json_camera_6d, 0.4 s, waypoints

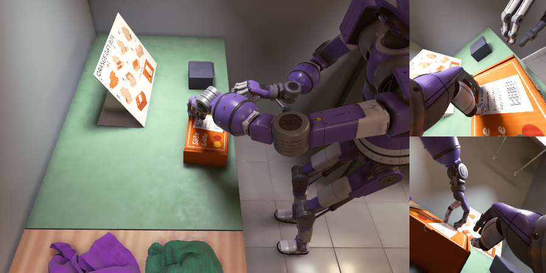R 122 -142 1231, -83 39 40, -55 -53 -65, 16, tips 15 31 124, 21 62 126, 4 62 125, -13 62 121. L -25 -69 1194, -16 64 75, 23 76 -61, 34, tips 15 -24 124, 21 -76 126, 4 -69 126, -13 -70 122. Base. Camera 1773, 6 -64 -77
{"right": {"position": [0.122, -0.142, 1.231], "rotation": [0.042, 0.757, -0.652, -0.555, -0.525, -0.645], "gripper": 0.016, "thumb": [0.015, 0.031, 0.124], "index": [0.021, 0.062, 0.126], "middle": [0.004, 0.062, 0.125], "ring": [-0.013, 0.062, 0.121]}, "left": {"position": [-0.025, -0.069, 1.194], "rotation": [0.959, -0.073, 0.272, 0.230, 0.761, -0.607], "gripper": 0.034, "thumb": [0.015, -0.024, 0.124], "index": [0.021, -0.076, 0.126], "middle": [0.004, -0.069, 0.126], "ring": [-0.013, -0.070, 0.122]}, "base": [0.000, 0.000, 0.000]}

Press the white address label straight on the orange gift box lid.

{"right": {"position": [0.136, -0.188, 1.260], "rotation": [0.131, 0.743, -0.656, -0.597, -0.469, -0.651], "gripper": 0.017, "thumb": [0.014, 0.030, 0.125], "index": [0.021, 0.063, 0.126], "middle": [0.004, 0.062, 0.125], "ring": [-0.013, 0.062, 0.121]}, "left": {"position": [0.009, -0.068, 1.193], "rotation": [0.959, -0.073, 0.273, 0.231, 0.760, -0.608], "gripper": 0.030, "thumb": [0.015, -0.025, 0.125], "index": [0.021, -0.070, 0.126], "middle": [0.004, -0.070, 0.126], "ring": [-0.013, -0.069, 0.122]}, "base": [0.000, 0.000, 0.000]}
